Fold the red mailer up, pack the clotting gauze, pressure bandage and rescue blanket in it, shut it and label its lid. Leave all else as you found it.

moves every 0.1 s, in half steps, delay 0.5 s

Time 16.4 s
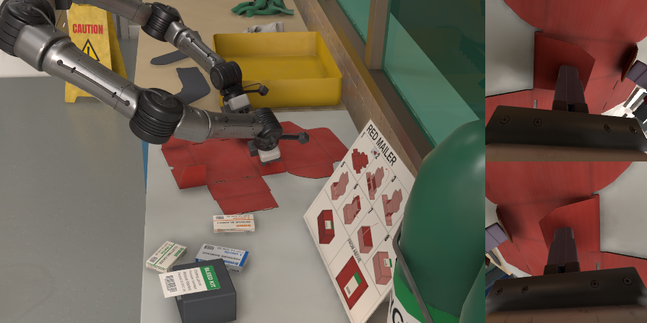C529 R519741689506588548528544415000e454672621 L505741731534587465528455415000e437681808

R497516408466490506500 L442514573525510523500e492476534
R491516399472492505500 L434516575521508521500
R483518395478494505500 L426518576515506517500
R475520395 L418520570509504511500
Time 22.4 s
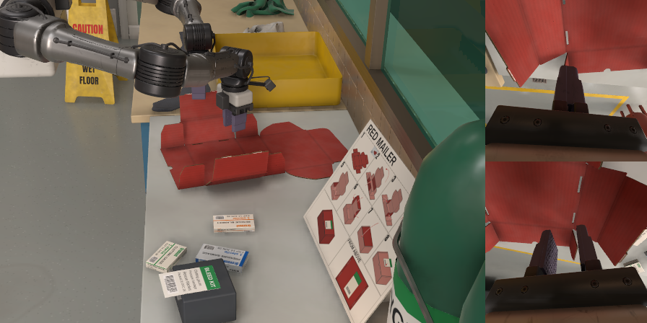C529 R495714683500600500562500422038e458646614 L466714725500600500496500400000e446664804

R491526516500458500500e505506514 L452518490500540500500
R493530514500458500500e505512516 L458520492500540500500
R493534512500460500500e503518514 L464524492500540502500
R495538512502460500500e503518514 L472528493500540502500
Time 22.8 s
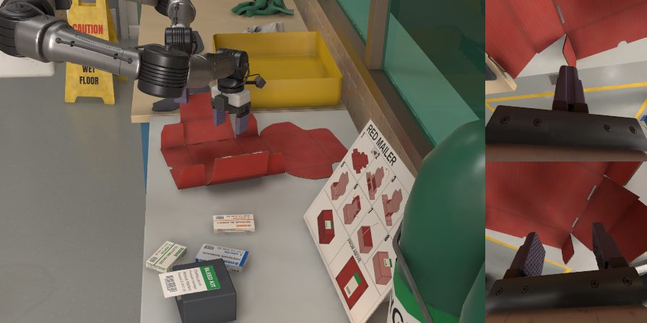C529 R492718687500600500582500443074e459648617 L454715722500600500468500405000e446665803

R498544508500460500500 L476532493500540500500
R498546506500460500500 L480532495500540500500e502504492
R498546508500460500500 L482534497498540500500e500502492
R498546508500460500500 L488536497500540500500
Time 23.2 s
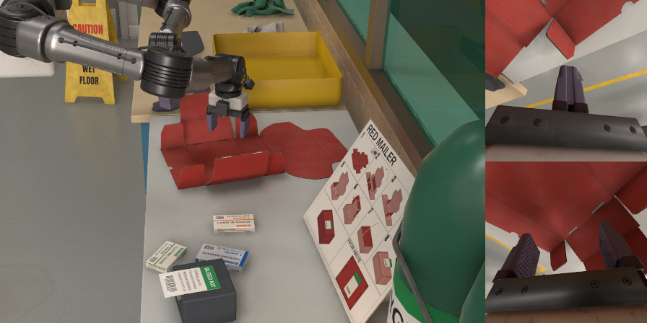C529 R491723690500600500595500469081e460650620 L445719720500600500442500419000e446667801

R498546508500460500500 L488540497500540500500
R498544506500462498500 L490538497500538500500
R498540504500466500500 L492534498500534500500
R500524504500478500500 L496520500500522500500
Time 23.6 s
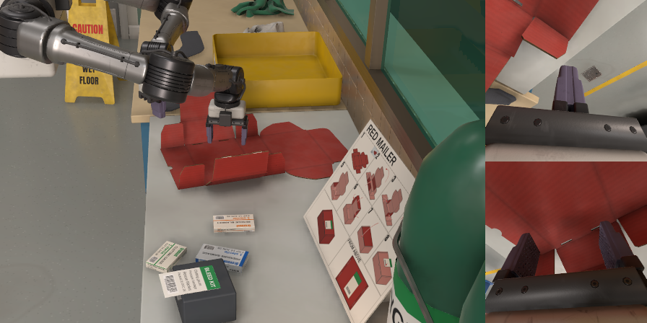C529 R490732692500600500600500498081e460655624 L440726718500600500421500438000e446669799

R500510500 L498508500
hold
hold
R496518498500502500500 L500512500
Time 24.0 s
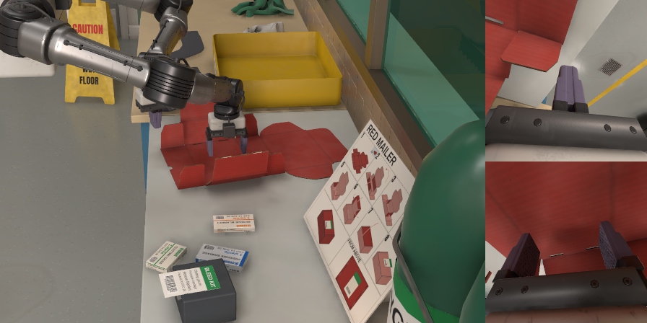C529 R490741693500600500597500525081e460659627 L438733718500600500407500462000e446671797

R494534496 L500526500
R494538496502502500500 L500532500
R496530498 L500528498498502500500
R500522500 L502518500
